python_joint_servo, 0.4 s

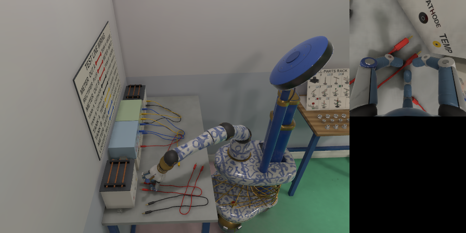R joints -55 45 -34 61 3 56 103, 637 336 12, 51 -7 -86, 29 -93 25, 23, tips 0 -20 132, 17 10 133, -17 10 132. Torso joints 289. Base. Camera 474 1165 1134, 1 -78 -63, -100 1 -3
arm.servo_j([-0.965, 0.777, -0.589, 1.063, 0.053, 0.978, 1.795])
arm.gripper.move(0.023)
arm.move_thumb(0.000, -0.020, 0.132)
arm.move_index(0.017, 0.010, 0.133)
arm.move_middle(-0.017, 0.010, 0.132)
torso.move(0.289)
base.move(0.000, 0.000, 0.000)

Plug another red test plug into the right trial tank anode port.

arm.servo_j([-0.964, 0.776, -0.588, 1.090, 0.053, 0.953, 1.793])
arm.gripper.move(0.024)
arm.move_thumb(0.000, -0.019, 0.133)
arm.move_middle(-0.018, 0.010, 0.132)
